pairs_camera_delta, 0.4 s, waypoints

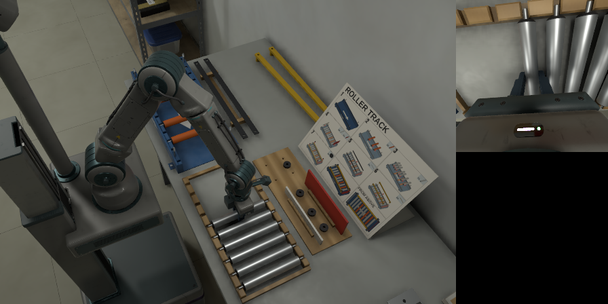R 35 198 1288, 0 61 79, 43 71 -55, 27. Base. Camera 1967, 0 -61 -79

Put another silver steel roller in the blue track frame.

position x=-2 y=-30 z=-36 rotation rx=+0.2 ry=-0.1 rz=+0.0 grip=-13 | base forward=+0 left=+0 turn_left=+0.0
